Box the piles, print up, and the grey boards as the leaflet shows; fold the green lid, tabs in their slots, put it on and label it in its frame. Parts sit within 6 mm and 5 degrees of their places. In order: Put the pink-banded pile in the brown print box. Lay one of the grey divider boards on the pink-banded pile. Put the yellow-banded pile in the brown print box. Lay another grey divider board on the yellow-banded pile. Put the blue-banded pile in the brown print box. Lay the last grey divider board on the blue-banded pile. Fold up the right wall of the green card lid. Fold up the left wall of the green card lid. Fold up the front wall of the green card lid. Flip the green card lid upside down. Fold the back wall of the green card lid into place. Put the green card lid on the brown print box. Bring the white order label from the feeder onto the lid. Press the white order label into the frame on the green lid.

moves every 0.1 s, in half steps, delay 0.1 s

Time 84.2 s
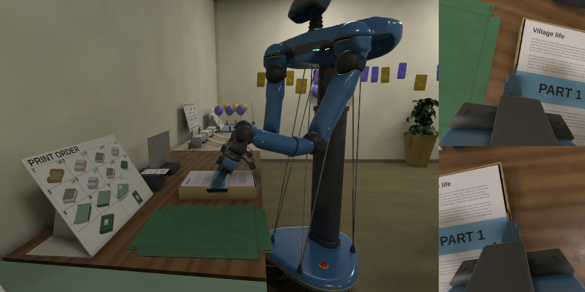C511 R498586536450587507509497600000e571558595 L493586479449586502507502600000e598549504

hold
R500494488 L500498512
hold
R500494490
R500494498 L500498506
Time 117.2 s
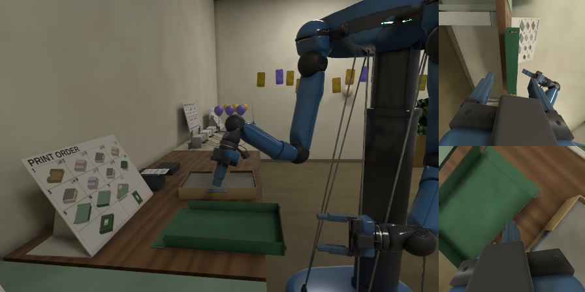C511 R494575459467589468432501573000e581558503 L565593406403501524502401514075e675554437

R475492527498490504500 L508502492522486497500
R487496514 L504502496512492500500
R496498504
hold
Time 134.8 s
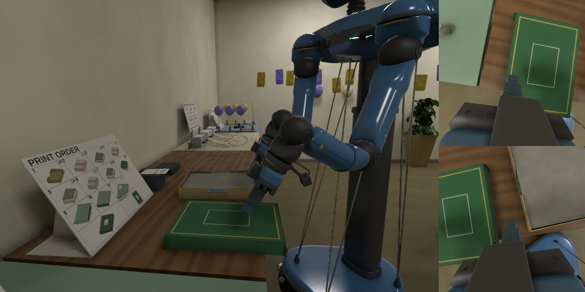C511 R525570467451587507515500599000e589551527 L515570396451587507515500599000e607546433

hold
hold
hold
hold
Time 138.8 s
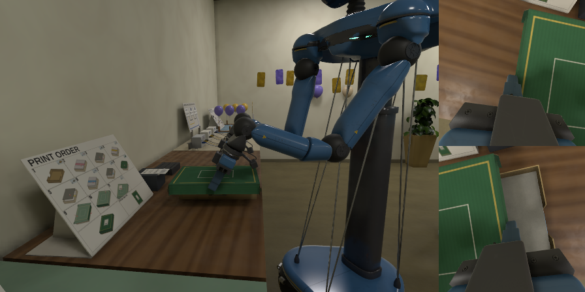C511 R496575512451587505508500600000e586556547 L491575450451587502507501600000e597544455

hold
R501494520500498500500 L499500534504502498500
R502492548502498498500 L500500562506502496500
R500490568502500496500 L501500582506502496500
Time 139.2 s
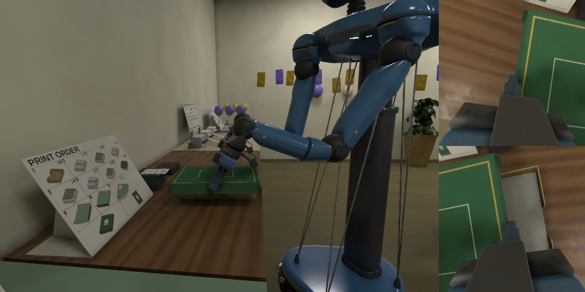C511 R496575514452587505508499600000e587556548 L491575452451587503507500600000e597544456

R501490576502500496500 L501500590506502496500
R501490574502498496500 L501500590506502496500
R502494566502498496500 L501502580506502496500
R501506542502500498500 L502510556506502496500
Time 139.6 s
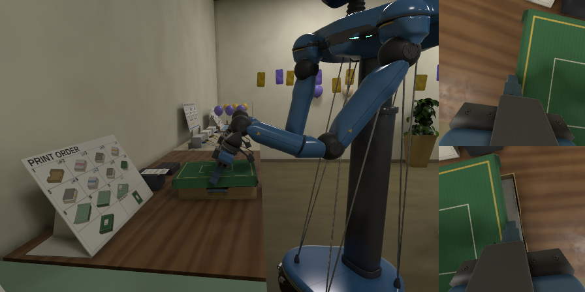C511 R496573531454589507508496600000e589557553 L491575468454589505507498600000e595544462

R501516520 L501518534
R502518506 L503522520
R504516500 L507520516
R508510502 L509512516
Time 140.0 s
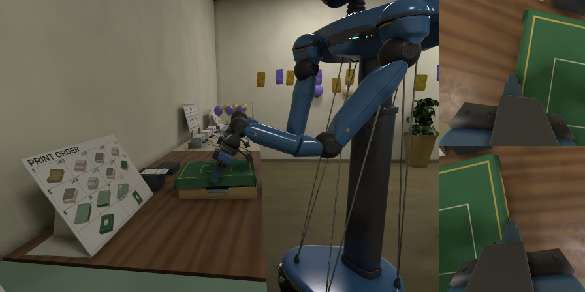C511 R496576538456589509508494600000e591558555 L491579476455589507507496600000e595543465

R510504504498498500500 L511504518
R508506502496498502500 L509500516500502502500
R506514498494500504500 L506502512498502504500
R506520496492500506500 L504506510496502506500
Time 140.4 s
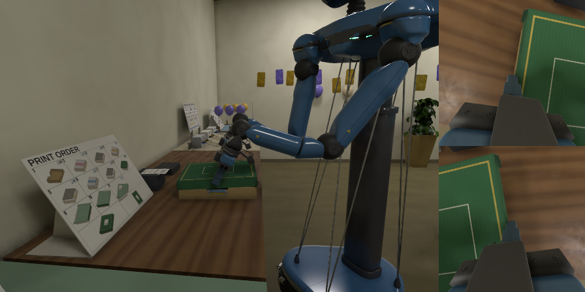C511 R498578539455589508508495600000e594559556 L493581477455589506507497600000e597545465

R502522496492498508500 L502510510496502508500
R500524494494498506500 L500516508
R498526492 L500524508500502502500
R498530492 L498530506
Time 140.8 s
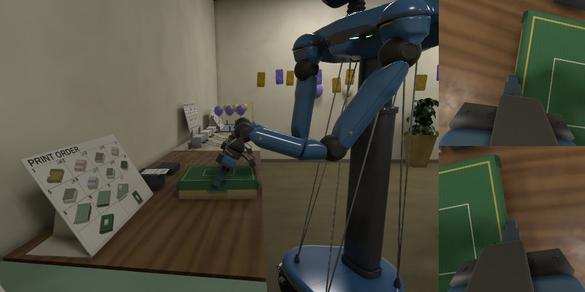C511 R498583540451587505508499600000e599559558 L493583477451587503508500600000e600546466

R498528492 L498530506
R500516492 L500518506
hold
hold
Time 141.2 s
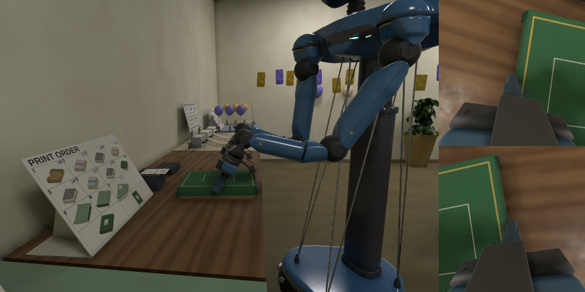C511 R498589539451587505508499600000e600559558 L493588477451587503508501600000e601547466

hold
R500498508 L500498494
R501492520 L499494480
R501474522498500500500 L499472474500500500500
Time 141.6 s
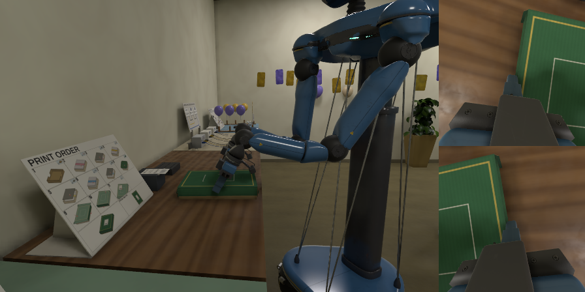C511 R498589540451587505508499600000e601559558 L493588477451587504508500600000e601547465

R501456516496504502500 L505448478
R494452508492514506500 L531446467500498500500
R486460500488524510500 L560460450502494498500
R478474493485534515500 L578478437502494498500
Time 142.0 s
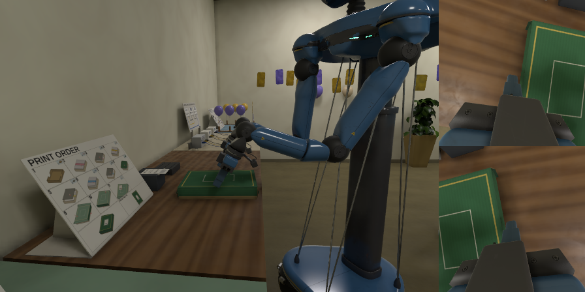C511 R497581544449586504513503599000e600559559 L496580470451587503508500600000e602548463

R472484489479542517500 L584492433502494498500
R467492485475546519500 L588498433500494498500
R461496483475548523532 L588498435500494498500
R457498479473546523500 L588500435
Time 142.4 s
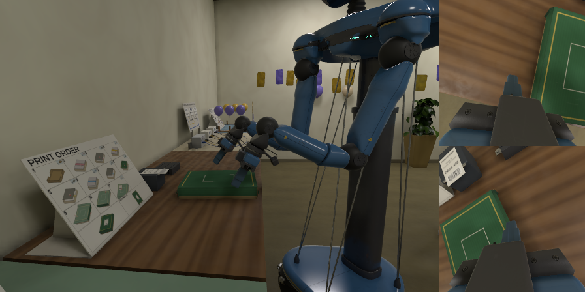C511 R491577541440580508540521589000e598559558 L513576456451587502503499600000e616554459

R451498478469544525500 L588500433500496498500
R443498474465542527500 L588498433500494500500
R437498468463540527500 L586498433500494500500
R433498464461538527500 L586500433500496500500
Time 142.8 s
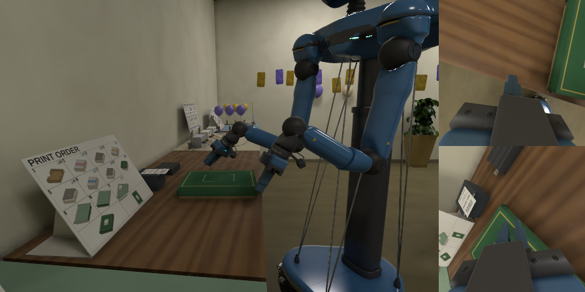C511 R480577537430570513560548564022e593558555 L532576442451587501500499600000e631558457

R427498461459534527500 L586500435500496500500
R424498459457528528500 L588498435500496502500
R424498459457524526500 L586498433498496502500
R429498463461520523500 L584498435
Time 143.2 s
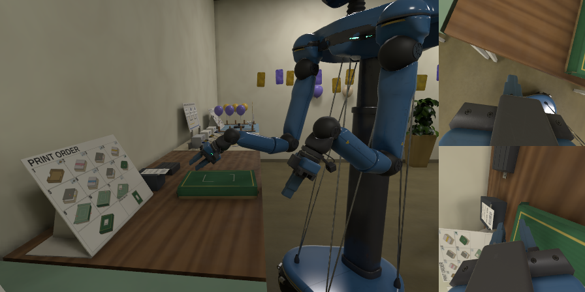C511 R464576528420558513559575528032e584556551 L551575427450587500497498600000e644560459

R437498466467516519500 L580498439498498502500
R451498472473510515500 L566498450498496502500
R465498479480506511500 L547500462
R482500491488502504500 L525500479
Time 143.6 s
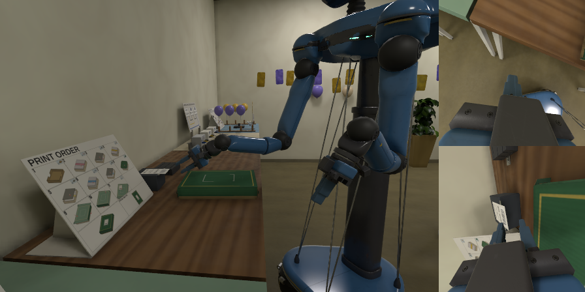C511 R450576521413549510549587500032e575552546 L568574414449586498495499600000e651560463

R494500496 L510500494498500500500
R498500500500500500500
L500500500
hold
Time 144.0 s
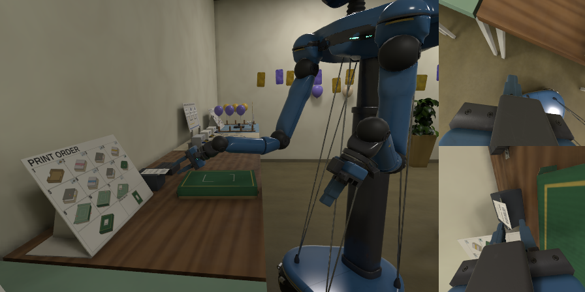C511 R447576520412547509547588495032e573551546 L571574411448586497494500600000e651559464

R498500500
R482504505500496500500
R466508509500494500500
R460508507500496500500
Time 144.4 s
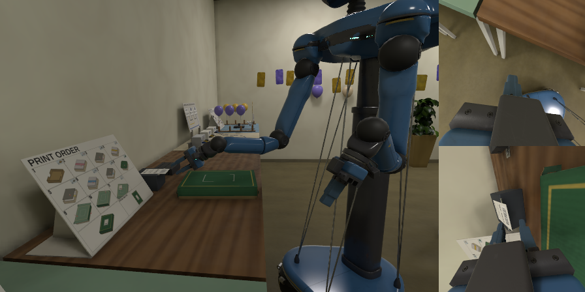C511 R445577520412547507547588496032e571551546 L571574411449586497494500600000e651560464

R462506503
R464502503500498500500
R468498503500498500468
R478492501
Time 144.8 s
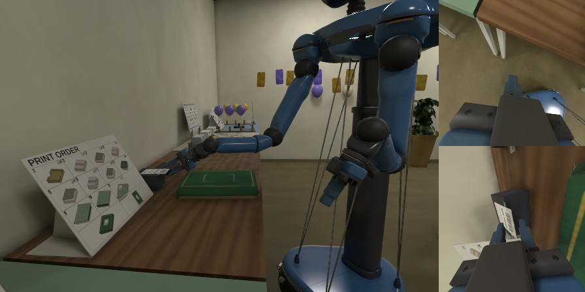C511 R436578522412547506547588497032e564547545 L571574411449586497494500600000e651560464

R488488500
hold
hold
hold
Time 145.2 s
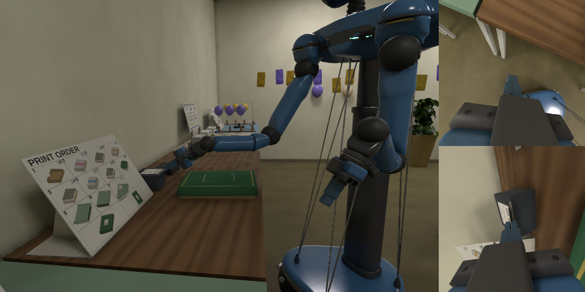C511 R434576522412547506547588497000e561545544 L571574411449586497494500600000e651560464

R502500500500500500500
hold
R502498500
R498482500
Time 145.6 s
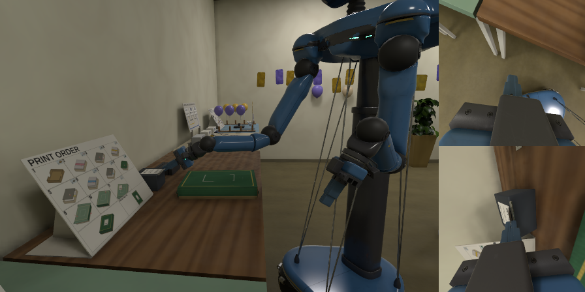C511 R434576522412547506547588497000e561545544 L571574411449586497494500600000e651560464

R496464500
R494454500
R494452500
R496448500
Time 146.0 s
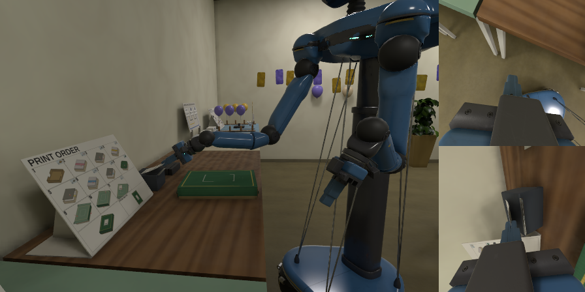C511 R433569522412547505547588497000e560545544 L571574411449586497494500600000e651560464

R498446500
R508448500
R522454497
R546476490
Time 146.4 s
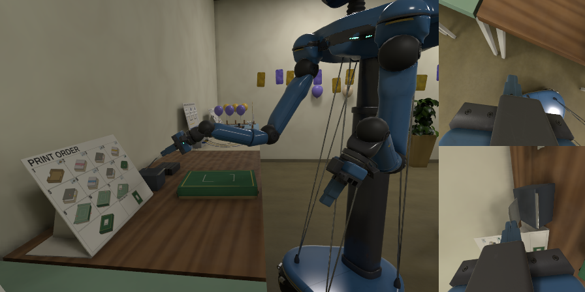C511 R434558521412547505547588497000e560544544 L571574411449586497494500600000e651560464

R568498488
R578510487
R578512485
R578512485
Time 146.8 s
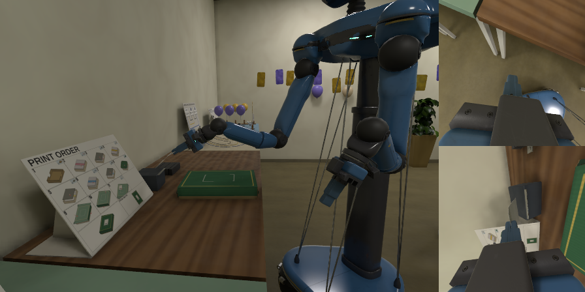C511 R449557519412547505547588497000e570550545 L571574411449586497494500600000e651560464

R578514485
R578514485500502500500
R580512487
R580512487
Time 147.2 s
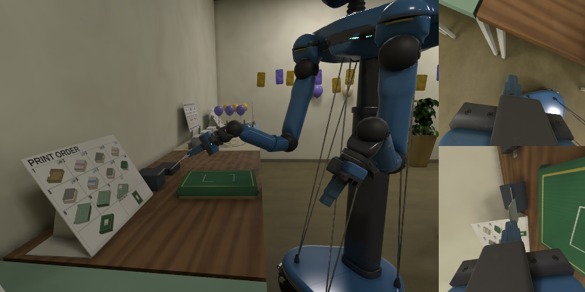C511 R466560515412547506547588497000e583555548 L571574411449586497494500600000e651560464

R578514485
R578514485
R578512485
R578512485
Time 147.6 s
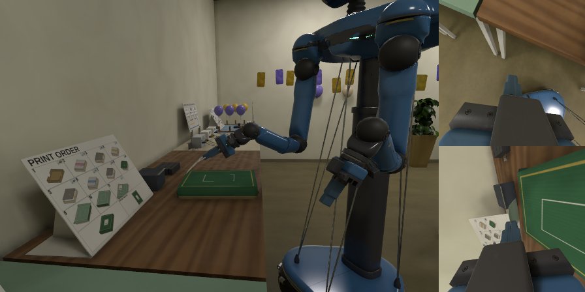C511 R483562512412547506547588497000e595558552 L571574411449586497494500600000e651560464

R576512485
R570512488
R558510490
R532506495
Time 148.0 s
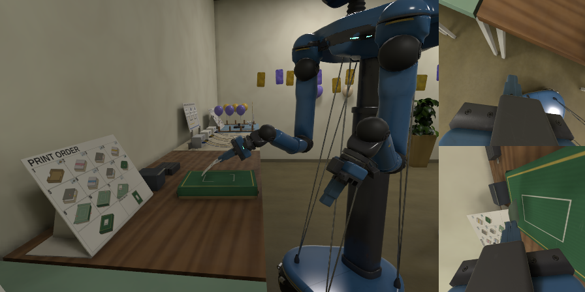C511 R499565509412547506547588497000e605560558 L571574411449586497494500600000e651560464

R510502498
hold
hold
hold
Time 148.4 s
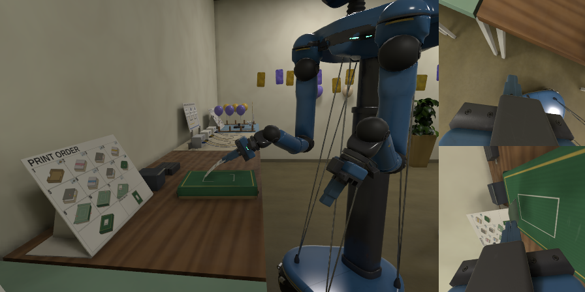C511 R502565508412547506547588497000e607560560 L571574411449586497494500600000e651560464

R500504500 L479500517500508500500
R502508500 L453500536500518500500
R502512500 L432500550502528500500
R502512500 L418500561502534502500
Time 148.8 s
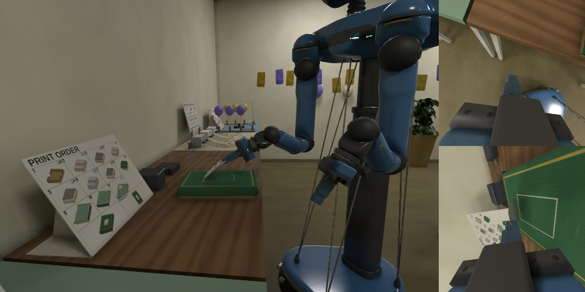C511 R502567508412547506547588497000e607560560 L564575416449586502504500600000e650560462

R502512500 L412498567500534502500
R502510500 L410498569500530502500
R502510500 L412498571502526502500
R502510500 L415498573502524502500
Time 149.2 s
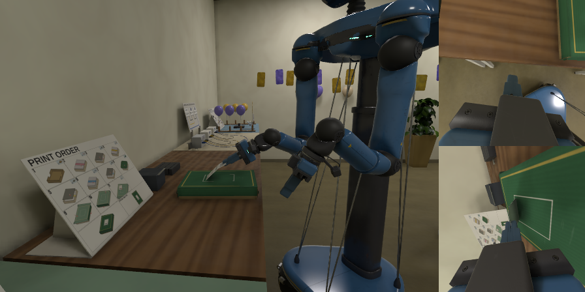C511 R502569508412547506547588497000e608560561 L545575431450585514527500596000e640559456

R502510500 L415498573500522500500
R502510500 L415498573500522500500
R502508500 L419498577502520502500
R504508500 L421498579502520502500
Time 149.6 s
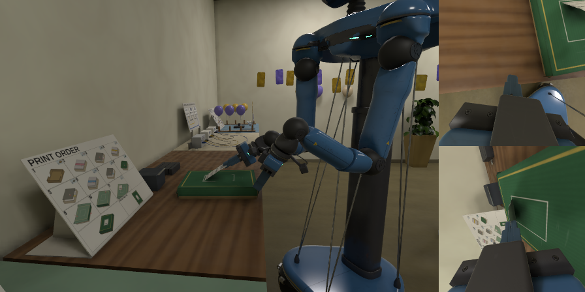C511 R503571508412547506547588497000e608560561 L526575448453585523543499590000e626557454

R506508500 L423498581500518502500
R506508500 L425498583500518502500
R506510500 L427500585500518502500
R506510500 L429498587500518502500
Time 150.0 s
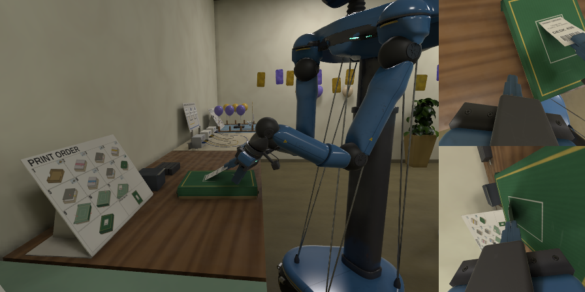C511 R504573508412547506547588497000e609560562 L510575466456585529555500583000e612553456

R506508500 L433498590502516500500
R504508500 L437498592502516500500
R504510500 L439498592500516502500
R504510500 L439498592500516502500
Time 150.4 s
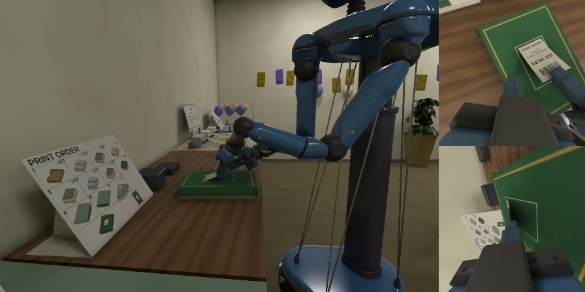C511 R505576508412547506547588497000e610560563 L496575486461585535566499576000e598545461

R504510500 L441498592500516502500
R504510500 L447498588500514502500
R504508500 L459498574500512500500
R504508500 L470498553500508500500
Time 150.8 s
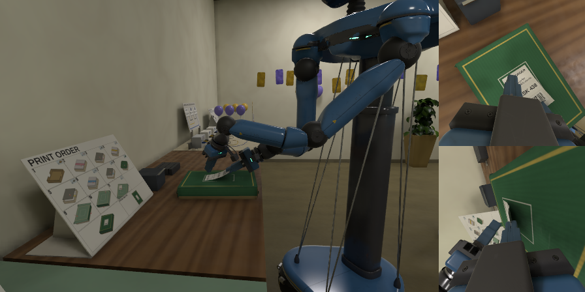C511 R506578508412547506547588497000e610560563 L484575506465585539574500567000e585534470

L483498527
hold
hold
hold
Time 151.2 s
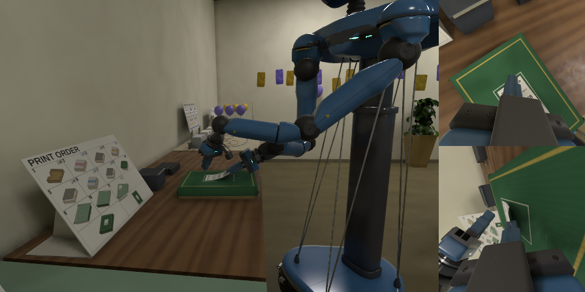C511 R506579508412547506547588497000e610560564 L481575512466585540576500566000e580528473

R506500500 L506510500
R510500500500502500500 L512522500
R512500500 L514526500
R510498498 L512522500500500502500
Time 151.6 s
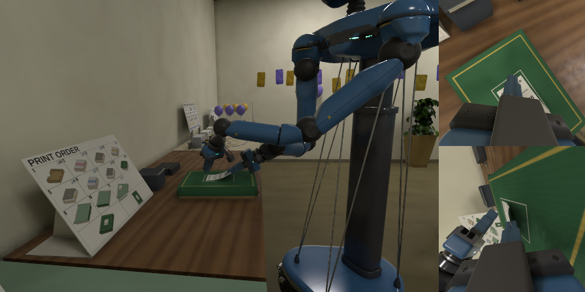C511 R507579507412547507547588496000e611560564 L483578511466585540575500566000e581530473

R506500498 L508520500
R502500500 L504518500
L502518500
R500500500500500500513 L502516500
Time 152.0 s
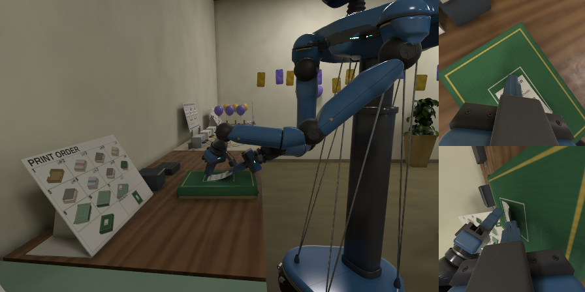C511 R509579507412547507547588496000e611560564 L484582511465585540575500566000e583532473

L500508500
R502498500
hold
hold
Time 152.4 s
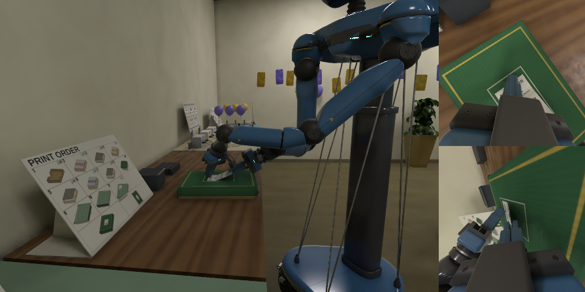C511 R509579507412547507547588496012e611559564 L484583511465585540575500566000e583532473

hold
hold
hold
R502500500
R518494499
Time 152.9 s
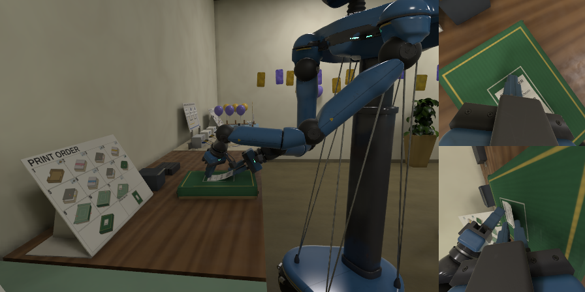C511 R509579507412547507547588496013e611560565 L484583511465585540575500566000e583532473

R534486501
R542482511
R541482527
R532482555
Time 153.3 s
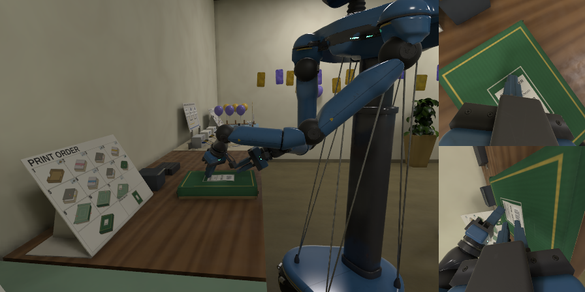C511 R517576509412547507547588496013e613559568 L484583511465584540575500566000e583532473

R525482581 L502504500
R523482591 L504496500
R521482589 L510488500
R519482577500500502500 L532484497
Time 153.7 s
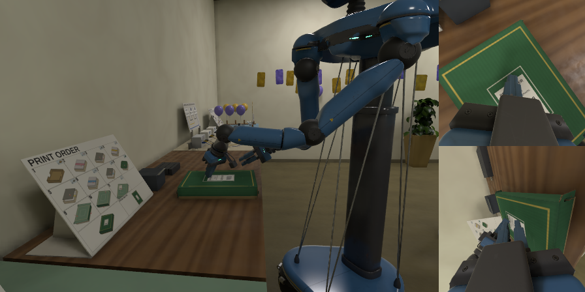C511 R523572526412547507547588496013e624556580 L485583511465585540575500566000e584533473

R516486559 L554492496
R511492532 L550508496
L530520499
L512518500
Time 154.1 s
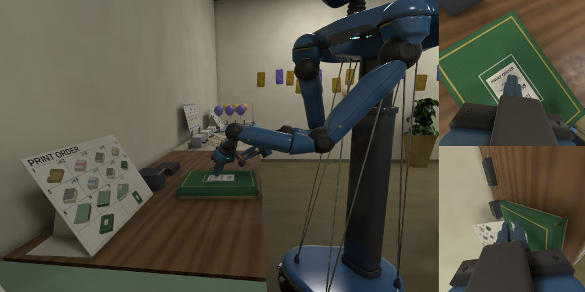C511 R526569536412547506546588496013e636551586 L494582511465585540575500566000e592540471

L502506500
L504496500
L512488500
L534486499
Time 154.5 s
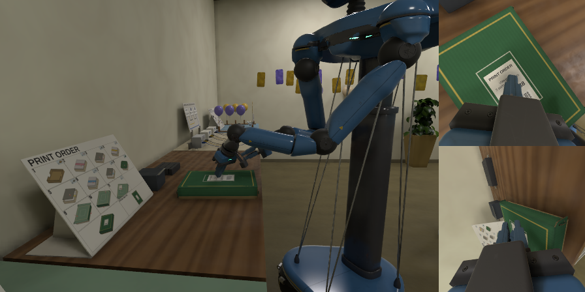C511 R525570536412547507547588496013e636551586 L495583511465585540575500566000e594542471

L554494496
L548508496
L530518499
L512516500
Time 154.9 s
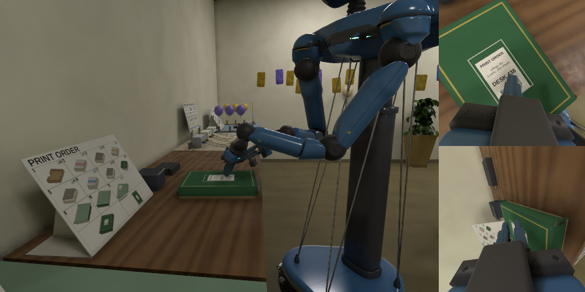C511 R526569536412546507546589496013e635551586 L505583510465585540575500566000e602547470

L504504500
L504490500
L506472500
L512456500
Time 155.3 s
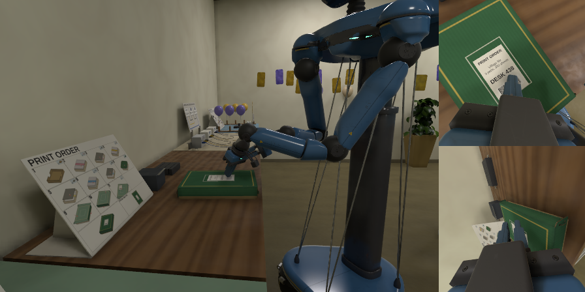C511 R525570536412547507546588496013e635551586 L506582510465585540575500566000e603548470

L518454499
L514472500
hold
hold
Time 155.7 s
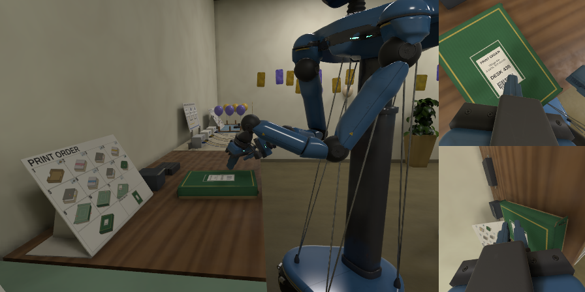C511 R526569536412547507546589496013e635551586 L509574509465585540575500566000e604548470

hold
R496492512500500500540 L505486480500500500540
R493482522500500500540 L512470456500500500540
R491476528500500500540 L520460437500500500540
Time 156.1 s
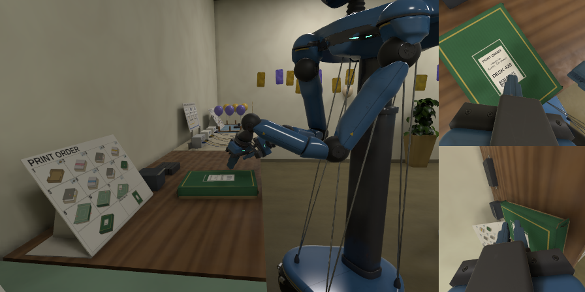C511 R525568538412547507546588496013e636551586 L509572506465585540575500566000e604548469

R489472532500500500540 L521454425500502500540
R489472534500500500540 L523450419500502500540
R489474532500500500540 L523452423500500498540
R491478528500500500535 L520460435500500498540
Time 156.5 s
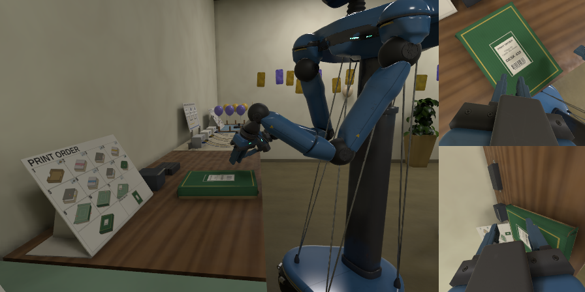C511 R523563545412547506547588496066e642550581 L514562490465584540576500565030e605549463

R493482524 L514470451500500500540
R496488514 L507484474500500500540
L502496492500500500527
hold
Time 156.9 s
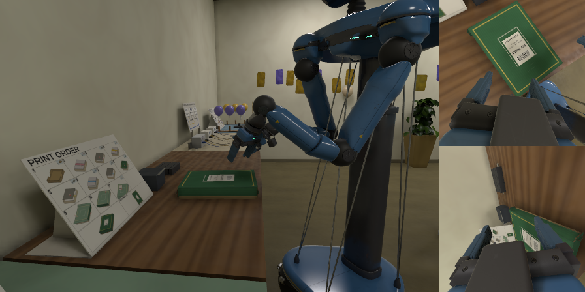C511 R521559549412547506547588496094e645550577 L517557481465584541576500565088e605549459

hold
R503512482502498490460 L483510519500500500460
R507522460501494480460 L465520535500500500460
R506528448501490474460 L450528550500500498460
